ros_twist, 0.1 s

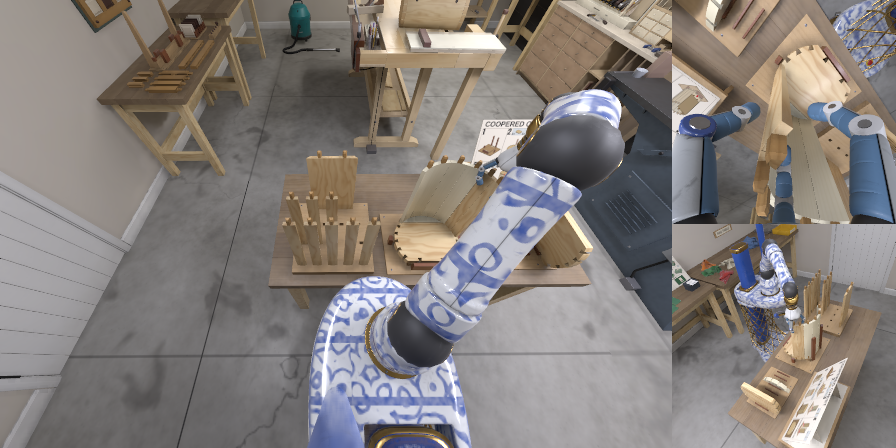R 478 -340 324, 0 3 -100, -26 96 3, 58, tips 0 -37 147, 32 19 146, -32 19 147. Base. Head 0 58. Camera 9 151 861, 53 0 -85, 0 -100 0

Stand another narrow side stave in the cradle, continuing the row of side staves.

twist: {linear: {x: -0.004, y: 0.009, z: 0.162}, angular: {x: 0.00, y: 0.00, z: 0.00}}
gripper: {position: 0.058}
thumb: {thumb_x: 0.000, thumb_y: 0.000, thumb_z: 0.000}
index: {index_x: 0.000, index_y: 0.000, index_z: 0.000}
middle: {middle_x: 0.000, middle_y: 0.000, middle_z: 0.000}
cmd_vel: {linear: {x: 0.000, y: 0.000}, angular: {z: 0.00}}
head: {pan: 0.00, tilt: 0.00}
